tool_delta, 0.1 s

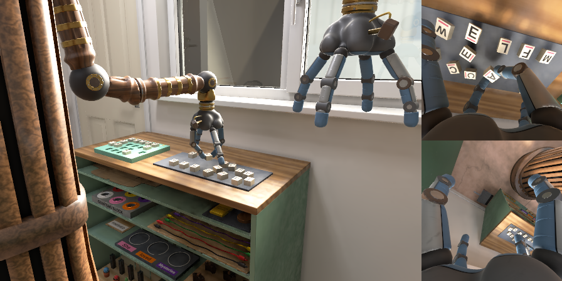R 274 100 577, 0 100 0, -69 0 73, 195, tips 0 -110 179, 109 0 179, 0 109 179, -109 0 179. L -17 357 1101, 0 100 0, -93 1 -37, 23, tips 0 20 179, 138 0 164, 0 -22 179, -137 0 165. Base. Camera 419, 0 26 96, 100 1 0

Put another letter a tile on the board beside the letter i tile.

R500500500500500500500 L473522493499500512485t500497499i499500501m500504498r502500501 B500500500
